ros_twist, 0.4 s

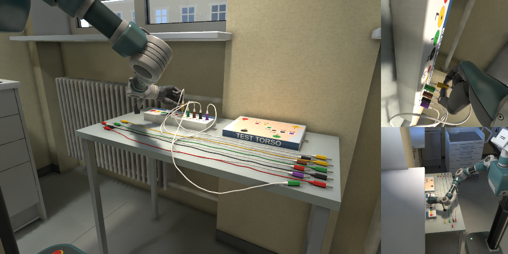R 596 -250 87, 26 -89 -38, 96 28 1, 1, tips 18 35 106, 18 57 108, 6 45 63, -10 43 56, -22 41 51. Base. Camera -287 -780 338, 82 47 -32, 49 -87 1

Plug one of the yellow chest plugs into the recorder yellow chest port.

twist: {linear: {x: 0.001, y: 0.008, z: -0.015}, angular: {x: 0.00, y: -0.28, z: 0.00}}
gripper: {position: 0.000}
thumb: {thumb_x: 0.000, thumb_y: 0.000, thumb_z: 0.000}
index: {index_x: 0.000, index_y: 0.000, index_z: 0.000}
middle: {middle_x: 0.000, middle_y: 0.000, middle_z: 0.000}
ring: {ring_x: 0.000, ring_y: 0.000, ring_z: 0.000}
little: {little_x: 0.000, little_y: 0.000, little_z: 0.000}
cmd_vel: {linear: {x: 0.000, y: 0.000}, angular: {z: 0.000}}
